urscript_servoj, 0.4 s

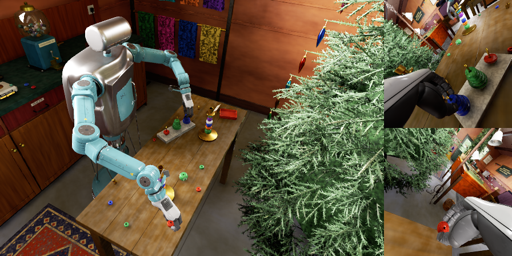R joints 92 65 -101 58 75 -44 37, 576 -609 122, 0 0 -100, 84 -54 0, 25, tips 15 26 125, 24 66 125, 6 66 126. L joints 70 49 -78 112 62 -53 15, 472 128 95, 0 0 -100, -65 76 0, 18, tips 15 -28 124, 24 -62 125, 6 -62 125. Torso joints 320. Base. Camera 704 -1074 1010, -12 76 -64, 98 21 6
servoj([1.6058, 1.1329, -1.7658, 1.0153, 1.3009, -0.7596, 0.6454]) # right
rq_move(188) # right
set_thumb([0.015, 0.026, 0.125]) # right
set_index([0.024, 0.066, 0.125]) # right
set_middle([0.006, 0.066, 0.126]) # right
servoj([1.2188, 0.8521, -1.3588, 1.9591, 1.0763, -0.9226, 0.2624]) # left
rq_move(206) # left
set_thumb([0.015, -0.028, 0.124]) # left
set_index([0.024, -0.062, 0.125]) # left
set_middle([0.006, -0.062, 0.125]) # left
set_torso([0.320])
set_base([0.000, 0.000, 0.0000])

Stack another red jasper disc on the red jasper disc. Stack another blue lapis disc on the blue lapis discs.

servoj([1.6454, 1.1141, -1.7943, 1.1089, 1.3251, -0.7563, 0.5824]) # right
rq_move(227) # right
set_thumb([0.015, 0.032, 0.123]) # right
set_index([0.024, 0.064, 0.125]) # right
set_middle([0.006, 0.062, 0.125]) # right
servoj([1.2188, 0.8517, -1.3589, 1.9572, 1.0783, -0.9224, 0.2606]) # left
rq_move(199) # left
set_thumb([0.015, -0.027, 0.124]) # left
set_index([0.024, -0.064, 0.125]) # left
set_middle([0.006, -0.063, 0.125]) # left
set_torso([0.321])
